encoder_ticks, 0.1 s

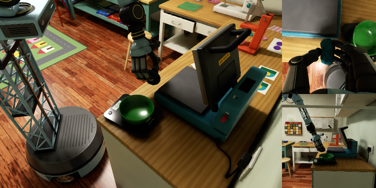R joints -11 48 -33 122 134 5 -3, 640 -264 100, 24 -39 -89, -76 -64 7, 38, tips 0 -34 175, 30 23 178, 0 27 178, -30 24 178. Torso joints 697. Camera 504 -960 668, 9 71 -70, 99 -14 -1
1926,2597,1673,3432,3575,2105,2009,38,0,-34,175,30,23,178,0,27,178,-30,24,178,697

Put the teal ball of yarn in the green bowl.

2014,2526,1744,3438,3509,2057,1981,22,0,-28,174,30,20,177,0,22,177,-30,21,177,697
